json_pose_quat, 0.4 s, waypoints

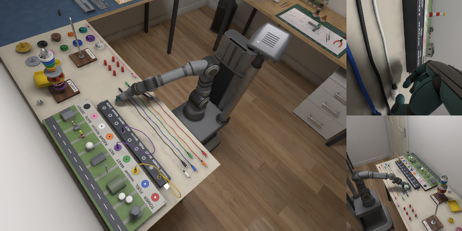R 455 -238 16, -1 -67 -74, 100 -2 0, 8, tips 15 25 91, 15 54 92, 5 37 62. Base. Camera 805 411 987, -43 -33 -84, -75 65 13
{"arm": {"position": [0.455, -0.238, 0.016], "rotation": [0.251, 0.666, 0.654, -0.255], "gripper": 0.008, "thumb": [0.015, 0.025, 0.091], "index": [0.015, 0.054, 0.092], "middle": [0.005, 0.037, 0.062]}, "base": [0.000, 0.000, 0.000]}

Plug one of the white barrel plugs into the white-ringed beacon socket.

{"arm": {"position": [0.455, -0.242, -0.001], "rotation": [0.252, 0.666, 0.655, -0.254], "gripper": 0.007, "thumb": [0.014, 0.026, 0.091], "index": [0.014, 0.054, 0.092]}}
